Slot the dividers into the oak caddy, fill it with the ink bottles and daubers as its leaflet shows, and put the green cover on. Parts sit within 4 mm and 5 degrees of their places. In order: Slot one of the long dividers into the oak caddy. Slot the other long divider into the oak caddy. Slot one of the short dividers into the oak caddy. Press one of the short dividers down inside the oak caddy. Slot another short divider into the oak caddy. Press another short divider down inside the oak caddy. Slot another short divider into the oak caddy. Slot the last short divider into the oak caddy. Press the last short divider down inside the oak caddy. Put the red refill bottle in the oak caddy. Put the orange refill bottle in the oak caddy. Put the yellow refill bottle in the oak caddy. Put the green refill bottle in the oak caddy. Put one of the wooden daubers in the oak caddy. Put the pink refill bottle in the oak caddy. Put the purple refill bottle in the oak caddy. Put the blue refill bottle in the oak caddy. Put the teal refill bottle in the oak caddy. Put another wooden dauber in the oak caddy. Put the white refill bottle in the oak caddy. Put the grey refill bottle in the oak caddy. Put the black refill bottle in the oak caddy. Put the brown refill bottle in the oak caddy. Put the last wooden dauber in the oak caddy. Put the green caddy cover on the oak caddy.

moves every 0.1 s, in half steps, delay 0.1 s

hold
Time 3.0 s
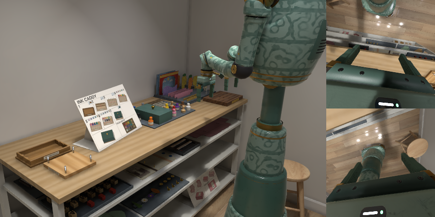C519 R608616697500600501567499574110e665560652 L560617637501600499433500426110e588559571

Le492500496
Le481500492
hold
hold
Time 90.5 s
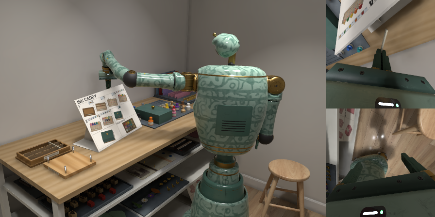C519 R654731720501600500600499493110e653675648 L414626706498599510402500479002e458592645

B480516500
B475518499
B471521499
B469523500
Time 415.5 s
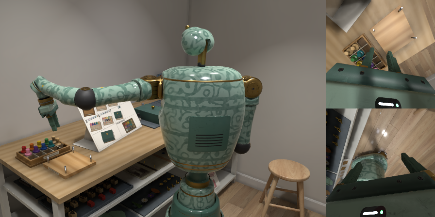C519 R593722669501600500600499510110e604666598 L376638580522598500502500400036e424588538

L598484552500526506500e521490479
L595488561502526504500e510492488
L593488567502526504500e497490503
L590492567502526504500e487492515
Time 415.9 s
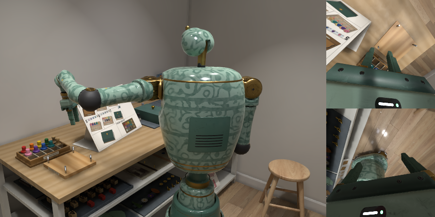C519 R593722669501600500600499510110e604666598 L397635590516599497482500402036e429586533

L588496573503524503500e478496526
L584496577503524503500e467496538
L583498579502524501500e458498556
L577500582502524501500e452496572
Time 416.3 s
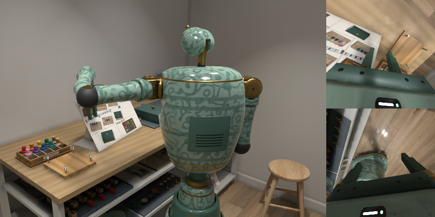C519 R593722669501600500600499510110e604666598 L415633606511599495465499407036e424585538

L575504585503526500500e450500586
L571506590503526500500e450504602
L567508591501526498500e453506613
L564512594500526497500
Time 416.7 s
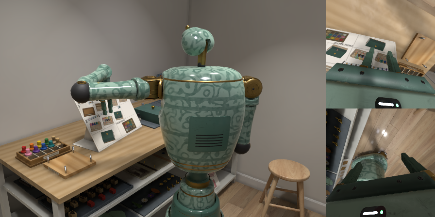C519 R593722669501600500600499510110e604666598 L432634626508600494446499416036e411585562

L559514598500526497500
L554516599500526497500
L552516600498528496500
L549518600498528496500
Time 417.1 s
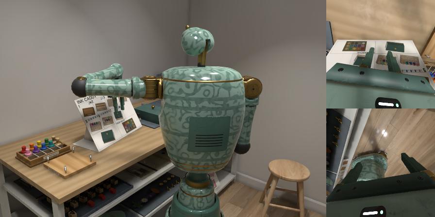C519 R593722670501600500600499510110e604666598 L444638647508599491431499428036e408588591

L549520600498528496500
L550522598500528497500e529514617
L554522597500528497500
L560520593501528498500
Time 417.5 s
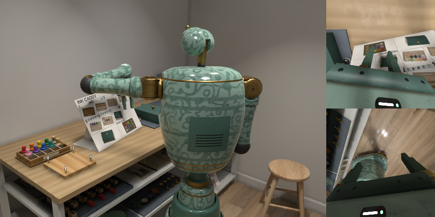C519 R593722670501600500600499510110e604666598 L453641665509599487419499442036e411591610

L564522592503528500500
L571520587504528501500
L577518582506528502500
L583514579509528502500
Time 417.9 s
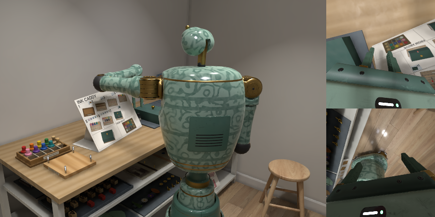C519 R593722670501600500600499510110e604666598 L468646687506599486408500462036e427595637

L585512576510528503500
L587510574511528502500
L587508574511530502500
L587506574511532502500
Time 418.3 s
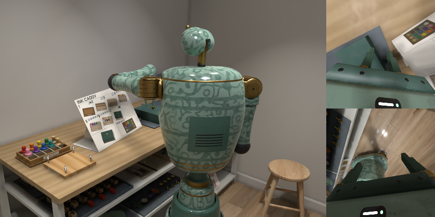C519 R593722670501600500600499510110e604666598 L486649703502600491402500482036e444598652

L587504577511532502500
L579506573510530501500
L571514568508530499500
L554526554507524498500
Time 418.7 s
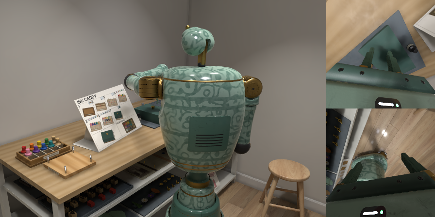C519 R593722670501600500600499510110e604666598 L501650717500600496400500502036e461599660

L535538536506516500500
L517540520504508501500
L508532509
L503518503503502500500
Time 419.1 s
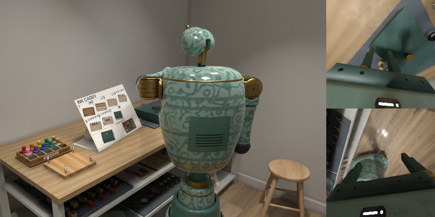C519 R593722670501600500600499510110e604666598 L509657726500600499401500514036e475602663

hold
hold
L500500500
hold
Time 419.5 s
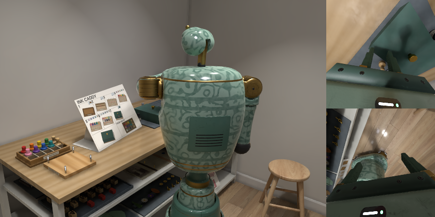C519 R593722670501600500600499510110e604666598 L509660726500600500401500515036e475603662

hold
hold
B503497500
B507493500
B510489500
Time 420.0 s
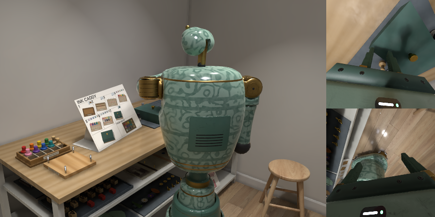C519 R594722671501600500600499510110e606666600 L510659728500600500401500515036e477603664

B514486500
B517483501
B520480501
B522477500
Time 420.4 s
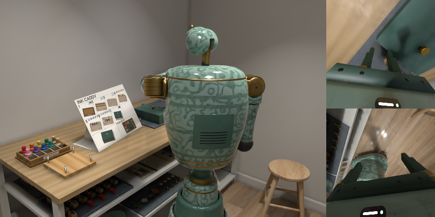C519 R600722679501600500600499510110e612666608 L516659735500600500401500515036e483603671

B524475500
B526474500
B527473500
L500500500 B527472501
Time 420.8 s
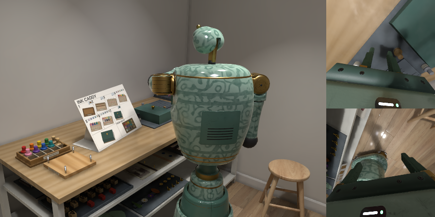C519 R609722689501600500600499510110e619666616 L525659746500600500401500515036e490603680

B528472501
B527472500
B526473500
B525475500
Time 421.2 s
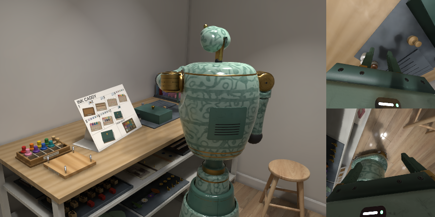C519 R620722702501600500599499510110e630666629 L536660759500600500401500515036e501603693

B523477500
B521479500
B518481500
B515485500
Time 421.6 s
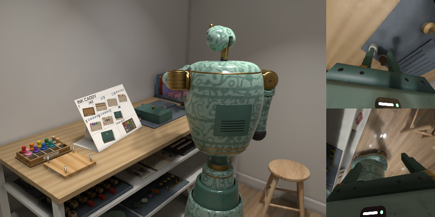C519 R629722714501600500599499510110e641666643 L545660770500600500401500515036e512603706

B512488501
B508492500
B505495500
hold
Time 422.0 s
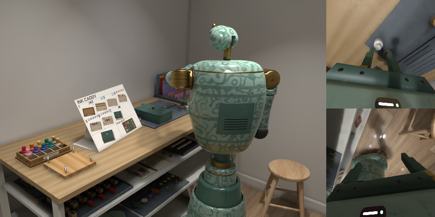C519 R632722718501600500599499510110e644666647 L549660775500600500401500515036e515603710

hold
hold
L501506498
L504514498
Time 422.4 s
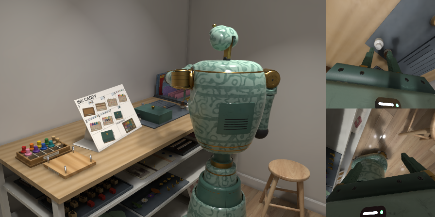C519 R632722718501600500599499510110e644666647 L549660774500600500401500515036e515603710

L507526498
L507536498
L505538497
L504532498
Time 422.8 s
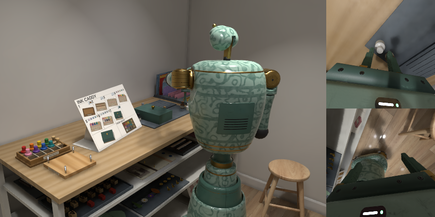C519 R632722718501600500599499510110e644666647 L550667774500600500401500515036e517607710

L501524498
L500514500
L498508499
L498502499
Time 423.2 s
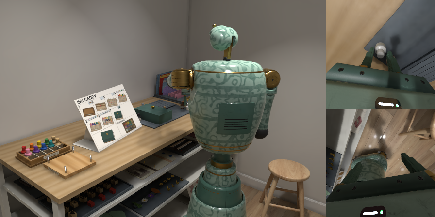C519 R632722718501600500599499510110e644666647 L550671774500600500401500515036e518608710

hold
L500498500500500500464
hold
hold
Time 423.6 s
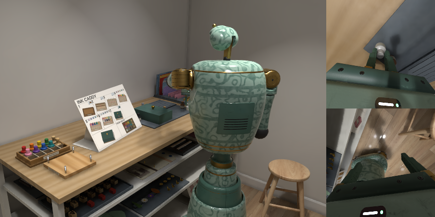C519 R632722718501600500599499510110e644666647 L550671774500600500401500515017e518608710

hold
L500498500
L500490500
L498476499
L494460492
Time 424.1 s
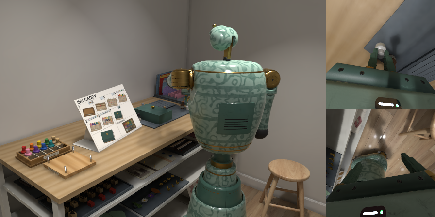C519 R632722718501600500599499510110e644666647 L550669774500600500401500515017e517608710

L486446483
L465446464497500500500
L445452447
L433460434496498499500
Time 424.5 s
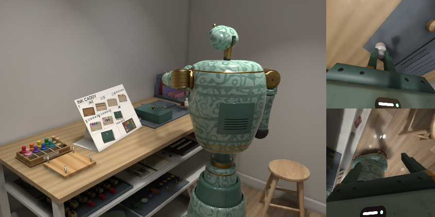C519 R632722718501600500599499510110e644666647 L543658768500600500401500515017e503605707

L428466427
L428472427494500500500
L427472426497502500500
L427472426
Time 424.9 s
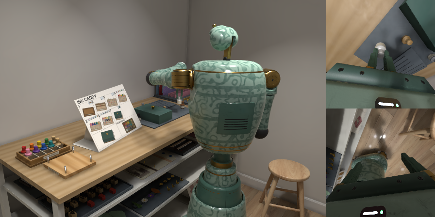C519 R632722718501600500599499510110e644666647 L528651752500600499401500515017e481602697

L426472426500502500500
L426472426503504500500
L429472426504504498500
L431472424504504498500
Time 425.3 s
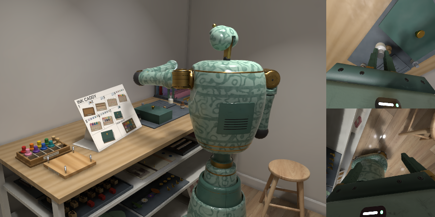C519 R632722718501600500599499510110e644666647 L514646739500600502401500517017e468599686

L431472424506506500500
L432474423506506500500
L435476423504506498500
L439478426504506498500
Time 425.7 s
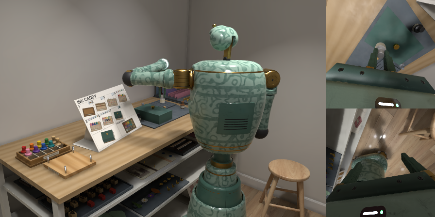C519 R632722718501600500599499510110e644666647 L497640721502600508402500521017e452594661

L445480432504506498500
L455482442503504500500
L464486456503504500500
L475490471
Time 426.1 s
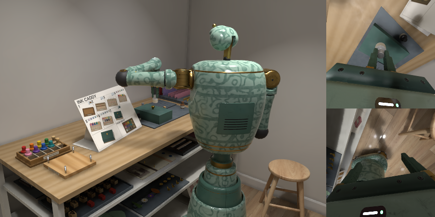C519 R632722718501600500599499510110e644666647 L488636710502599511403500524017e448590645

L484494481
hold
hold
hold
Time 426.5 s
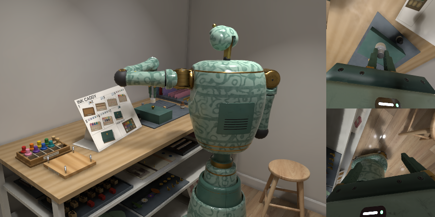C519 R632722718501600500599499510110e644666647 L485635706503599511403500525017e447588638

hold
hold
B498502500
B494506500
B490510500
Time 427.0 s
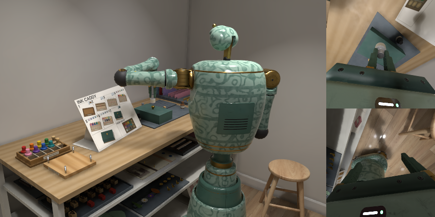C519 R631722717501600500599499510110e643666646 L485635706502599511403500525017e446588637

B486514500
B482518500
B478522500
B475525501
